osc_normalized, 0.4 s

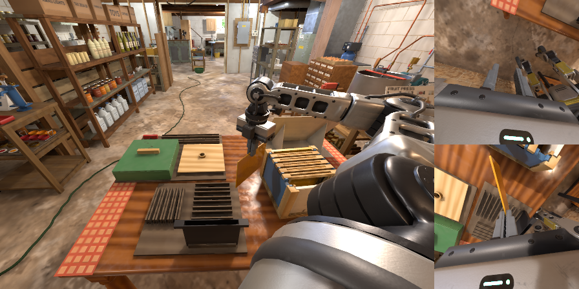R 316 -455 306, 0 -2 -100, -100 3 0, 2. L 410 191 329, 0 0 -100, -63 -77 0, 34. Base. Head -46 36. Camera 101 -63 643, 57 -58 -58, -72 -70 0

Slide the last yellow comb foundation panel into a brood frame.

[-0.374, -0.430, 0.120, -0.013, -0.004, -0.391, 1.00, 0.000, 0.000, 0.000, 0.000, 0.000, 0.000, 0.39, 0.000, 0.000, 0.000, 0.000, 0.000]
